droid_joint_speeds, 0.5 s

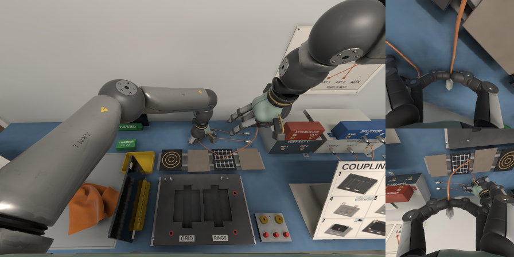R joints 137 45 -116 132 -73 14 83, 463 -202 282, 27 0 -96, -1 100 0, 0, tips 0 -10 129, 23 77 145, 0 6 131, -23 77 145. L joints 89 -8 -120 57 -64 7 106, 613 -29 -1, 13 5 -99, -60 80 -3, 0, tips 0 11 127, 23 -100 131, 0 -6 128, -23 -97 134. Torso joints 724. Base. Head 0 49. Camera 133 -2 648, 66 0 -75, 0 -100 0

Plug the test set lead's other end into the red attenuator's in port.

[0.00, 0.00, 0.00, 0.00, 0.00, 0.00, 0.00, 1.00, 0.000, 0.000, 0.000, 0.000, 0.000, 0.000, 0.000, 0.000, 0.000, 0.000, 0.000, 0.000, 0.10, 0.05, 0.08, 0.11, -0.08, 0.01, 0.03, 1.00, 0.000, -0.005, -0.001, 0.000, 0.004, 0.005, 0.000, 0.005, -0.003, 0.000, 0.006, 0.004, 0.000, 0.000, 0.000, 0.000, 0.00, 0.00]
